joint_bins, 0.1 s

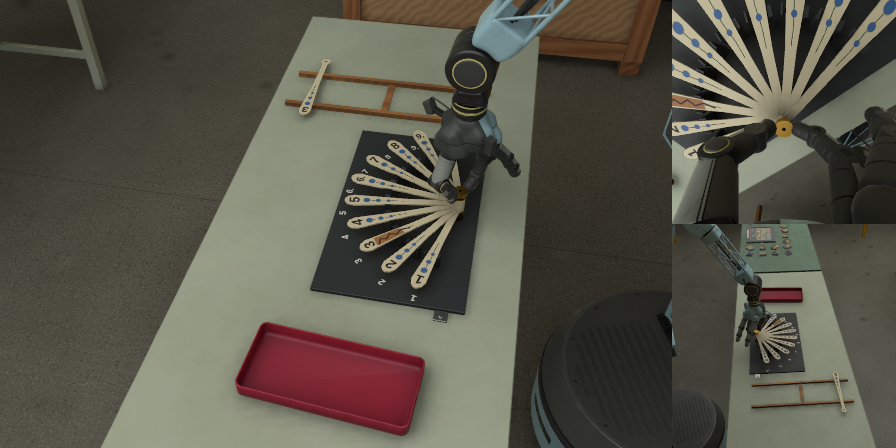R joints -16 26 -25 125 19 33 125, 574 -49 76, -1 0 -100, -85 -52 1, 19, tips 0 -22 175, 30 109 168, 0 20 177, -30 110 169. Torso joints 507. Camera 855 937 1008, -3 -70 -71, -100 8 -4

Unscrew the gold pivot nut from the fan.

137 127 138 128 121 127 96 7 128 128 128 128 128 128 128 128 128 128 126 129 128
